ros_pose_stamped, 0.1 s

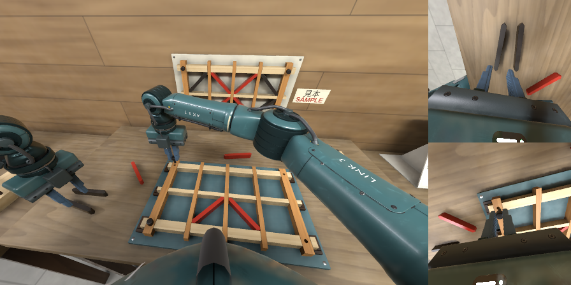R 469 143 80, 0 -1 -100, -11 -99 1, 14. L 321 383 77, -1 -1 -100, 95 -32 0, 32. Base. Head 0 40. Camera 114 1 442, 77 0 -64, 0 -100 0
right_pose: {position: {x: 0.4692, y: 0.1430, z: 0.0801}, orientation: {x: 0.998, y: -0.057, z: 0.002, w: 0.004}}
right_gripper: {position: 0.0145}
left_pose: {position: {x: 0.3215, y: 0.3835, z: 0.0769}, orientation: {x: 0.814, y: 0.581, z: -0.005, w: 0.003}}
left_gripper: {position: 0.0320}
base: {forward: 0.0000, left: 0.0000, turn_left: 0.000}
head: {pan: -0.002, tilt: 0.698}

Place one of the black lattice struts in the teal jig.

right_pose: {position: {x: 0.4692, y: 0.1459, z: 0.0771}, orientation: {x: 0.999, y: -0.053, z: 0.001, w: -0.001}}
right_gripper: {position: 0.0000}
left_pose: {position: {x: 0.3235, y: 0.4125, z: 0.0779}, orientation: {x: 0.804, y: 0.595, z: -0.005, w: 0.003}}
head: {pan: -0.004, tilt: 0.697}
